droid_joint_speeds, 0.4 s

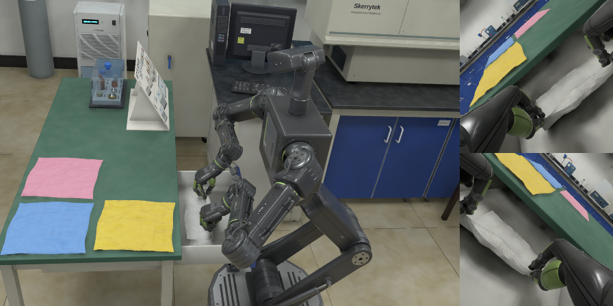R joints 40 46 -87 140 7 -90 82, 300 -109 734, -1 0 -100, 99 14 -1, 0, tips 13 39 124, 23 49 125, 5 53 123, -10 43 56, -22 42 51. L joints 55 39 -102 140 9 -95 97, 298 88 741, 1 -2 -100, -100 9 -1, 0, tips 16 -37 124, 24 -47 125, 6 -43 124, -10 -43 56, -22 -42 51. Torso joints 341. Base. Camera 494 1369 1918, -16 -82 -55, -99 13 9

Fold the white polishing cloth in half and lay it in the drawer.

[-0.06, 0.00, -0.05, 0.00, -0.09, 0.00, 0.03, 1.00, 0.000, 0.000, 0.000, 0.000, 0.000, 0.000, 0.000, 0.000, 0.000, 0.000, 0.000, 0.000, 0.000, 0.000, 0.000, -0.02, -0.01, -0.10, 0.00, -0.08, 0.00, 0.06, 1.00, 0.000, 0.000, 0.000, 0.000, 0.000, 0.000, 0.000, 0.000, 0.000, 0.000, 0.000, 0.000, 0.000, 0.000, 0.000, 0.001, 0.000, 0.000, 0.000]
